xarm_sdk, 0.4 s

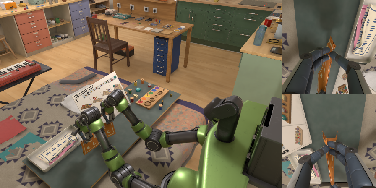R 738 -102 156, 7 0 -100, -100 3 -7, 0, tips 0 -7 145, 12 5 146, -12 5 146. L 741 88 155, 7 0 -100, 100 3 7, 0, tips 0 10 146, 12 -6 147, -12 -5 147. Base. Camera -6 601 1042, 47 -68 -56, -83 -56 -1
right.set_servo_cartesian([738.5, -102.4, 155.7, -176.0, 0.4, -91.9])
right.set_gripper_position(0)
right.move_thumb(0.0, -6.6, 144.6)
right.move_index(11.5, 4.5, 146.0)
right.move_middle(-11.5, 5.2, 146.3)
left.set_servo_cartesian([741.4, 88.5, 154.9, 176.0, 0.2, 91.8])
left.set_gripper_position(0)
left.move_thumb(0.0, 10.1, 145.7)
left.move_index(11.5, -6.0, 146.7)
left.move_middle(-11.5, -5.1, 147.2)
base.move(0.0, 0.0, 0.0)

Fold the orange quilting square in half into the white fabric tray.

right.set_servo_cartesian([738.8, -101.6, 155.5, -176.0, 0.2, -91.9])
right.move_thumb(0.0, 16.1, 131.3)
right.move_index(11.5, -13.7, 136.5)
right.move_middle(-11.5, -13.8, 136.5)
left.set_servo_cartesian([741.8, 89.8, 154.8, 176.0, 0.2, 91.8])
left.move_thumb(0.0, -15.2, 131.2)
left.move_index(11.5, 13.5, 136.2)
left.move_middle(-11.5, 15.2, 136.4)
base.move(0.4, 103.3, 0.0)
